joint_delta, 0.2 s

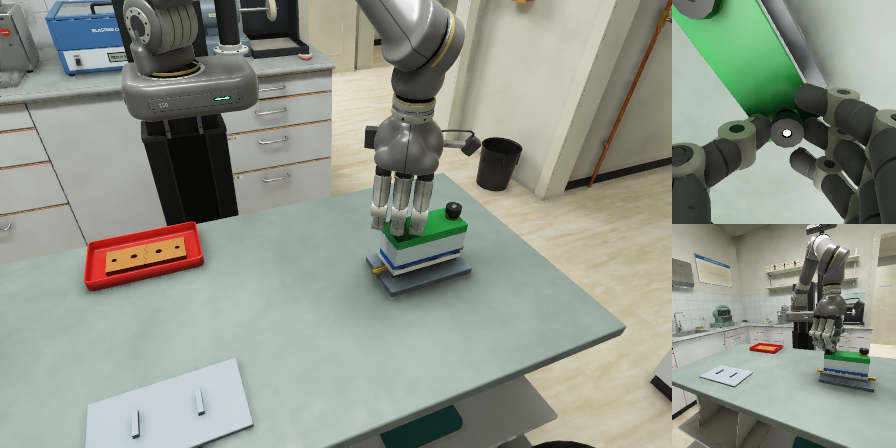R joints -40 45 -19 80 -3 67 32, 627 302 135, 0 0 -100, 84 -54 0, 23, tips 0 -22 175, 30 17 176, 0 24 179, -30 17 176. Torso joints 837. Base. Camera 1121 -7 545, -74 30 -60, 36 93 2

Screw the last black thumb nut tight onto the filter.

R454515425497560515719485t500509497i500499500m500489497r500500500 B500500500
